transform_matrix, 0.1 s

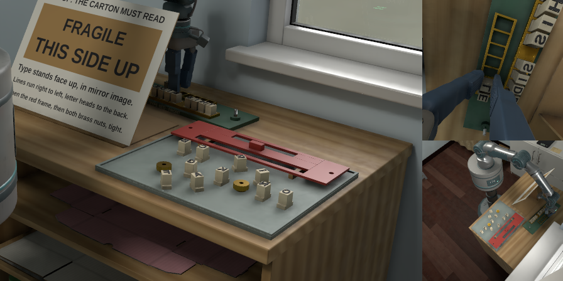R 696 249 34, 0 -1 -100, -97 -23 0, 19. Base. Camera -241 -1151 576, 56 74 -37, 81 -58 6
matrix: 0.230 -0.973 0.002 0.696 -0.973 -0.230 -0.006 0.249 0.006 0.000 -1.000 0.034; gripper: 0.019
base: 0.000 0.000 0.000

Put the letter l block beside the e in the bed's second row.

matrix: 0.230 -0.973 0.001 0.696 -0.973 -0.230 -0.007 0.249 0.007 0.001 -1.000 0.033; gripper: 0.029
